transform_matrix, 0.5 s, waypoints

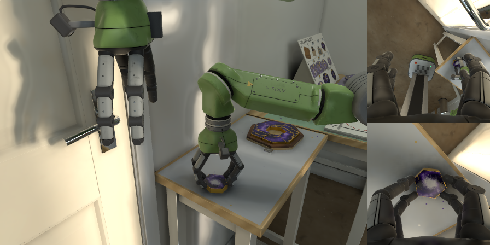R 552 -180 21, 0 0 -100, 94 35 0, 50, tips 18 -32 146, 18 33 146, -18 30 146, -18 -31 147. L 646 52 292, 0 0 -100, 24 -97 0, 126, tips 18 74 147, 18 -74 147, -18 -74 147, -18 74 147. Base. Camera 481 375 432, 25 -88 -41, -97 -26 -2
right matrix: -0.347 0.938 0.000 0.552 0.938 0.347 -0.001 -0.180 -0.001 -0.001 -1.000 0.021; gripper: 0.050; thumb: 0.018 -0.032 0.146; index: 0.018 0.033 0.146; middle: -0.018 0.030 0.146; ring: -0.018 -0.031 0.147
left matrix: 0.971 0.241 -0.004 0.646 0.241 -0.971 -0.005 0.052 -0.005 0.003 -1.000 0.292; gripper: 0.126; thumb: 0.018 0.074 0.147; index: 0.018 -0.074 0.147; middle: -0.018 -0.074 0.147; ring: -0.018 0.074 0.147
base: 0.000 0.000 0.000

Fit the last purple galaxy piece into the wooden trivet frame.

right matrix: -0.346 0.938 -0.001 0.543 0.938 0.346 -0.001 -0.198 -0.001 -0.001 -1.000 0.050; gripper: 0.035; thumb: 0.018 -0.029 0.146; index: 0.018 0.028 0.146; middle: -0.018 0.026 0.145; ring: -0.018 -0.026 0.146
left matrix: 0.971 0.241 -0.004 0.646 0.241 -0.971 -0.004 0.051 -0.005 0.003 -1.000 0.292
